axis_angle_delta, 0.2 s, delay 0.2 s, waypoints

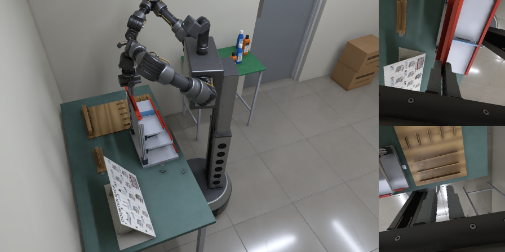R 450 -292 1253, 3 1 -100, 27 -96 0, 18. L 452 140 1346, 0 1 -100, -96 -27 0, 4. Base. Camera 320 1462 2428, -10 -69 -72, -99 12 3

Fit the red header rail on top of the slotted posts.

right position: 0.1 0.2 0.0; rotation: 0.63 0.28 -0.72 0.7
left position: -0.3 -1.4 -2.3; rotation: -0.89 0.16 0.43 0.5; gripper: 0.0
base: 0.0 0.0 0.0
